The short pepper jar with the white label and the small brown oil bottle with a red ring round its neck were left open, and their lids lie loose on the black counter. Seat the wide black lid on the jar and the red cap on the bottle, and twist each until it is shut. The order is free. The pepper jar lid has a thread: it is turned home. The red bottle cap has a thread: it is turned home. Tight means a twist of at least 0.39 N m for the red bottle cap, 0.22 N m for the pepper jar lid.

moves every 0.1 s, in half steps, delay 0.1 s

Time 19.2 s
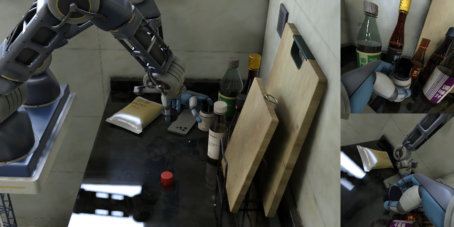C532 R502668513500600501505499600037t513513604i518563606m503563606r489556602e452564460 L532688538535547419409500460045t513489604i516432605m503430605r490432602e472590568

R503490491498464500500 L480498491500504498500
R500496498500464500500 L467500484500506500500
R500498498500462500500 L457500477500510500500
R500500500500462502500 L450498470500514500500
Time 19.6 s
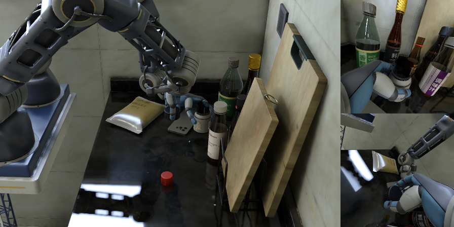C532 R503667512500600500477500597037t513513604i518563606m503563606r489556602e456567461 L526689534532547418407500464045t513489604i516432605m503430605r490432602e472590568

R500500500500464500500 L448498469500514500500
R500500498500464500500e521518513 L449500467500512498500
R500500498500462500500 L451502464500508498500
R502500500500462500500 L452504460500504500500e507506493
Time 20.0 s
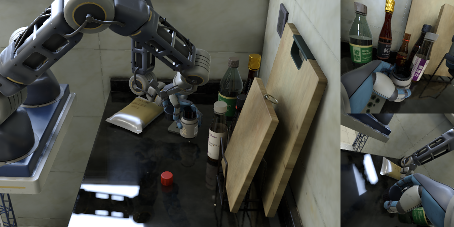C532 R503667511500600500450500587037t513513604i518563606m503563606r489556602e460571463 L515689527525547415404501472045t513489604i516432605m503430605r490432602e473590567

R500498500500462500500 L454504460
R498498502500462500500 L459506465
R498498502500464500500 L466510472
R498498502500464500500 L476512480
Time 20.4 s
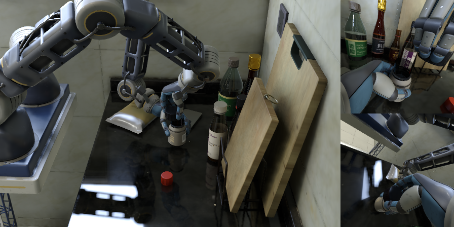C532 R504667512500600500427500569037t513513604i518563606m503563606r489556602e465575466 L506691519524547415404500473045t513489604i516432605m503430605r490432602e475593564

R498498500500464500500 L483512487
R498498500500464500500 L488510492
R498498502500462500500t501536487i499478493m501486496 L493506495
R499500504500462500500 L496502499
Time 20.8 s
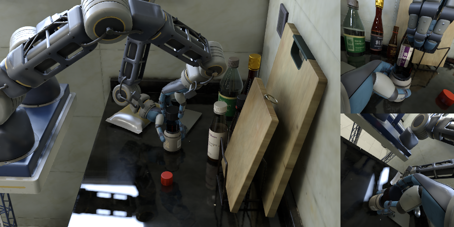C532 R504667512499600500411500545037t513513604i518563606m503563606r489556602e468579469 L504694517524547415404500473045t513489604i516432605m503430605r490432602e477596563

R497502507500464500500
R497506509500464500500
R499508514500464498500
R497514519500468498500
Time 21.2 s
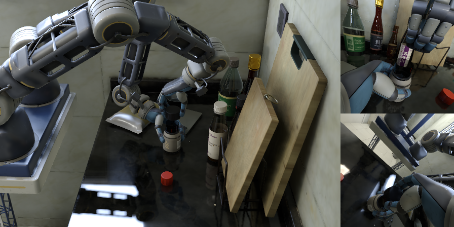C532 R504668514500600500402500519037t512513604i518562605m503563606r489556602e470583474 L504694517524547415404500473045t513489604i516432605m503430605r490432602e477596563

R497518519500472500500
R498518513500480500500
R499518506500490500500
R498512502
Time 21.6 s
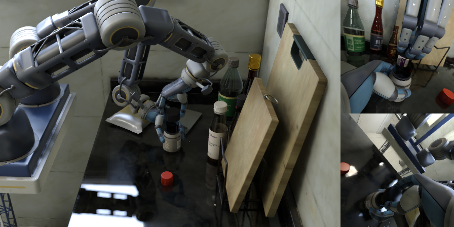C532 R504673517500600500400500504037t512513604i518562605m503563606r489556602e473587478 L504694517524547415404500473045t513489604i516432605m503430605r490432602e477596563

R498508500
hold
hold
R498498500 Lt501464489i501523495r500506499
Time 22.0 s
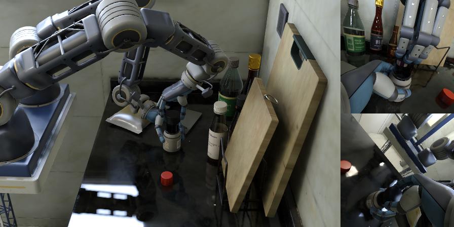C532 R504674517500600500400500504037t512513604i518562605m503563606r489556602e473588478 L504694517524547415404500473045t513489604i516432605m503430605r490432602e477596564

hold
hold
R494500503 L498498500504500499500
R491504504 L498498502506500497500
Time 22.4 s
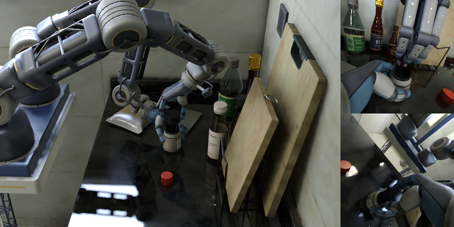C532 R504674517500600500400500504037t512513604i518562605m503563606r489556602e473588478 L504694517524548416404501473045t512489604i518433605m504430605r490431602e477596563

R492506503
R496508501
R498510498
R500510498
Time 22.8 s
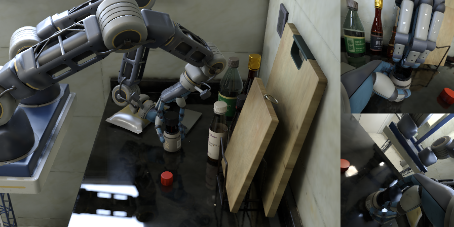C532 R503676518500600500400500504037t512513604i518562605m503563606r489556602e474588478 L504694517525549416404502473045t512489604i518433605m504430605r490431602e477596563

R500510500
R498512500
R498496498
Rt504537488m501486496
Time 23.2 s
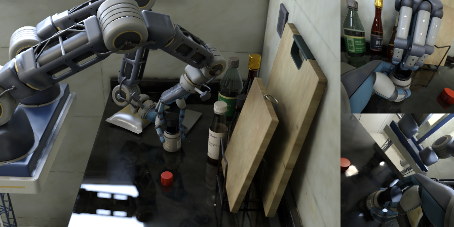C532 R503676518500600500400500504037t512513604i518562605m503563606r489556602e474588478 L504694517525549416404502473045t512489604i518433605m504430605r490431602e477596563

hold
hold
hold
hold
hold
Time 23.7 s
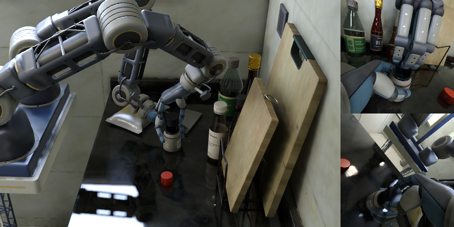C532 R503676518500600500400500504037t512513604i518562605m504563606r489556602e474588478 L504694517525549416404502473045t512489604i518433605m504430605r490431602e477596563

R500496498
R500498498
R498504498
R498508498 Lt503464489
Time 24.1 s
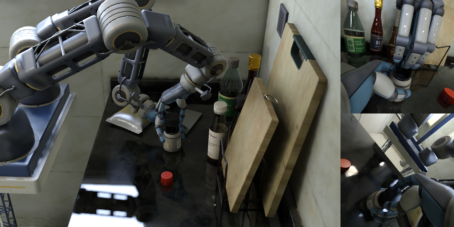C532 R503677517500600500400500504037t512513604i518562605m504563606r489556602e474589478 L504694517525549416404502473045t512489604i518433605m504430605r490431602e477596563

R498510500
R498510500
R498510500
R498508498
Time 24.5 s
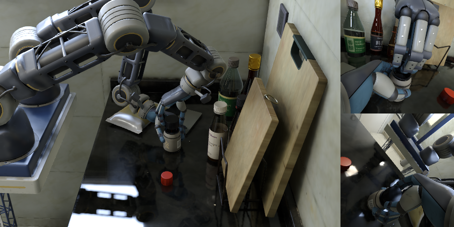C532 R503679517500600500400500504037t513513604i518562605m504563606r489556602e475590478 L504694517525549416404502473045t513489604i518433605m504430605r490431602e477596563

R498508498
R498510498
R498510500
R498498500
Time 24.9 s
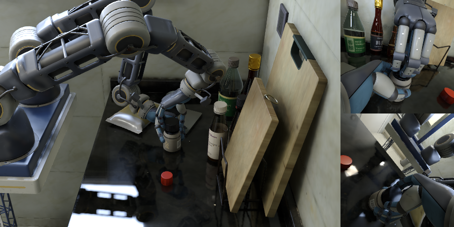C532 R503681517500600500400500504037t512513604i518562605m504563606r489556602e475591478 L504694517525549416404502473045t513489604i518433605m504430605r490431602e477596563

hold
hold
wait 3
R498498498500502500500
R498500498500528500500
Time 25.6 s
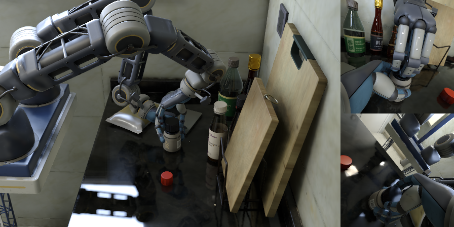C532 R503681517500600500400500504037t512513604i518562605m504563606r489556602e475591478 L504694517525549416404502473045t513489604i518433605m504430605r490431602e477596563

R496500501500564500500
R496500501500584500500
R496500501500588500500
R496500501502586500500
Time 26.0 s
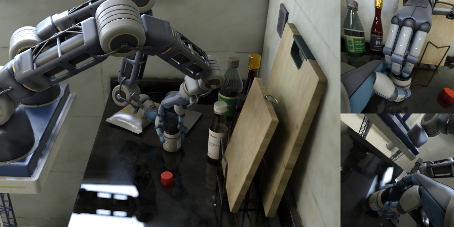C532 R503681518500600500418500557037t512513604i518562605m504563606r489556602e472586469 L504694517525549416404502473045t513489604i518433605m504430605r490431602e477596563

R498500500502586500500
R498500500500588500500
R496500501500588500500
R498500500500586500500t505538487
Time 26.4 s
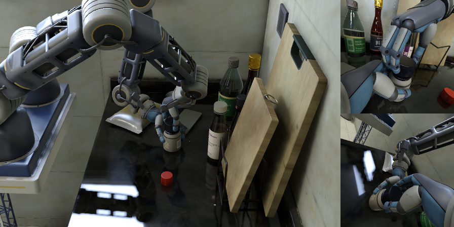C532 R503681518500600500471500596037t512513604i518562605m504563606r489556602e466577461 L504694517525549416404502473045t513489604i518433605m504430605r490431602e477596563

R498500500502586500500
R498500500502586500500 Lt504464488m499512497
R498500500500586500500
R498500502498586500500
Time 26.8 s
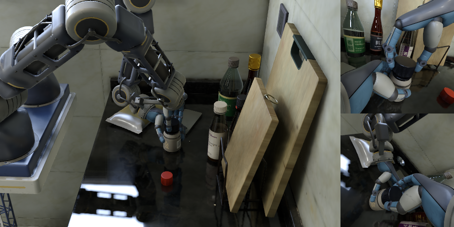C532 R503681518500600501536500593037t512513604i518562605m504563606r489556602e460573454 L504694517525549416404502473045t513489604i518433605m503431605r490431602e477596563

R498500500498586500500
R498500500500586498500
R498502502500586498500
R498502502500586500500
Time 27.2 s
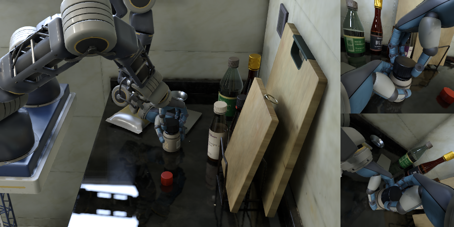C532 R503681518500600500586500552037t513513605i518562605m504563606r489556602e462578448 L503694517525549416404502473045t513489604i518433605m503431605r490432602e477596563

R498500502500586500500
R498500502500586500500
R498502502500586500500
R498502502500588500500
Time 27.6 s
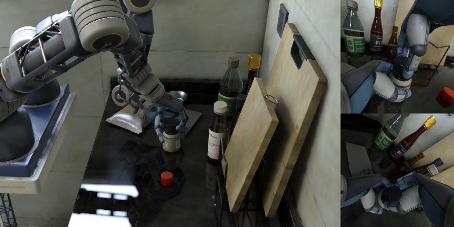C532 R503681518500600501599500488037t514513605i518563605m504563606r489555602e466579460 L503694517525549416404502473045t513489604i518433605m503431605r490432602e477596563

R498500502498588500500
R498500502498586500500
R498502502500586500500
R498502502500586500500t502537487r501499499
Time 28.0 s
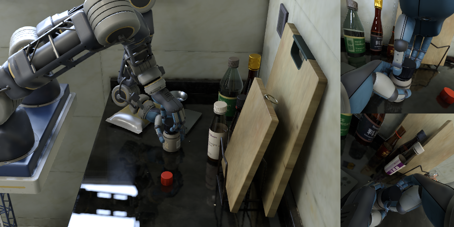C532 R504681518500600500571500429037t514513605i518562605m504563606r489555602e470582474 L504694517525549416404502473045t513489604i518433605m503431605r490432602e477596563

R498502500500586500500
R498502500500586500500
R500502500500586500500t501537487r500497499
R498500500500576500500
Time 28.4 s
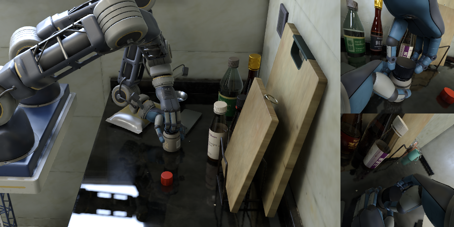C532 R504682518500600500521500402037t512513604i518562605m504563606r490556602e473587480 L504694517525549416404502473044t513489604i518434606m503431605r490432602e477596563

R498500500500544500500
Rt509537487
hold
Rt512538487i498480494
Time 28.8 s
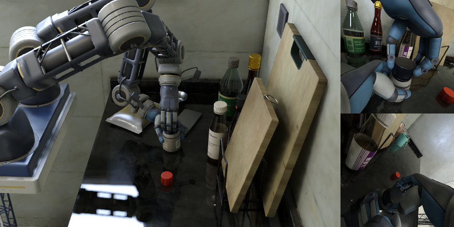C532 R504682517500600499493499400037t507513604i519561605m504564606r490557602e475591483 L503694517524548416404502474044t512490604i519434605m503431605r490432602e477596563

Rt508526494i498487496m500491497r501497499
Rt501506500i499497500m500498500r500499500
R498500502502502500500t499499500i500501500m500502500r500502500
Rt499497499i500504500m500504500r500504500
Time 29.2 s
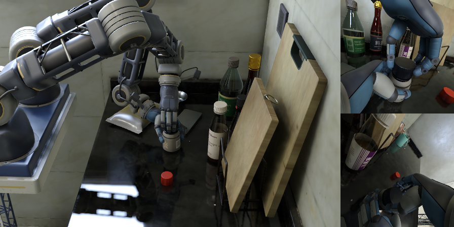C532 R504681517500600499493499400040t507510604i519562605m505564606r490558602e474591483 L503694517524548416404502474044t512490604i519434605m503431605r490432602e477596563

Rt501494499i500507500m500507500r500510500 Lt506462489i498521495m501510498r500506500
Rt504489500i500515500m499512500r500514500
R500496502t505492500i499512500m499508499r500514500
R500486500500498500500t504497501i499506500m499504499
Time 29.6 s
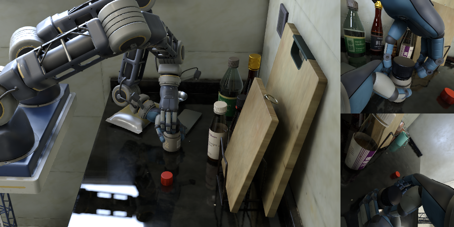C532 R504682518500600500493500400061t510502604i519575605m504575606r490571602e475591483 L504694518525549416404502473044t516489604i517433605m503431605r489433602e477596563

R498474500t502502501 Lt501463489r501506499
R498456500500498500500
R502444500500496500500t501502500i500499500e488476488
R506448501500488500500 Lt500463489
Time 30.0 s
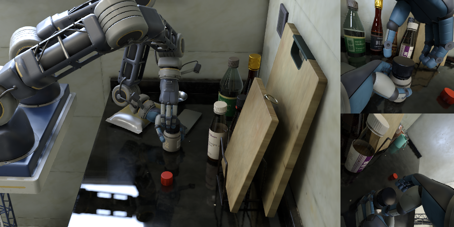C532 R504675518500600500494500400060t512503605i518575605m504575605r490575602e473587482 L504694517525549416404502473044t516489604i517433605m503431605r490433602e477596563

R513456502502480500500
R517466505500472500500 L498496500
R521474506500466500500
R523478506500464500500 Lt500463489
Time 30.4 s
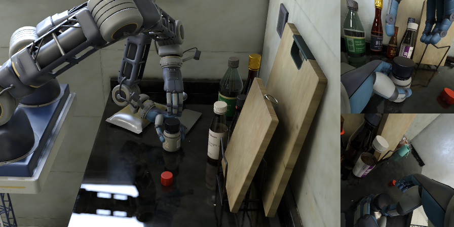C532 R508666519500600500515500401059t512504604i518575605m504575605r490575602e470582480 L504694518525549416404502473044t515489604i517433605m503431605r490433602e477595563

R523478504500464500500
R523476504500464500500 L502492502
R521476506502464500500 L509486506500498500500
R521478506502466500500 L523482514500494500500
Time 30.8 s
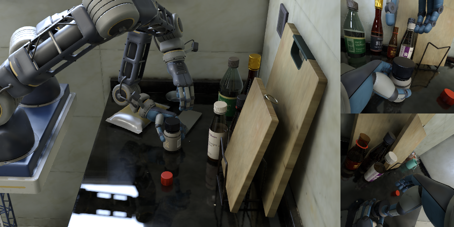C532 R513661520499600500541500409059t512504604i518575605m504575605r490575602e467579478 L505693518525548416404502472044t513489604i517433605m503431605r489432602e476594563

R521478504500466500500 L536482522500486500500
R521478504500464500500 L552484529500478500500
R521476504500464500500 L563488535500472500500
R523476504500466500500e496496478 L566492537500470500500
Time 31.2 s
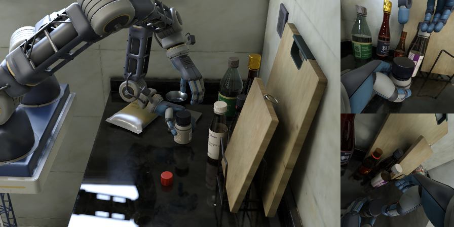C532 R519656521499600500564501423059t512504604i518575605m504575605r490575602e465576474 L516690525538548421409502458044t513489604i517433605m503431605r489432602e474590562

R523478506500466500500 L567496533500472500500
R523478504502466500500 L570500526502480500500e504508497
R521476506502464498500 L568504518502490500500t500463489
R521478504500464498500 L563508513500496500500
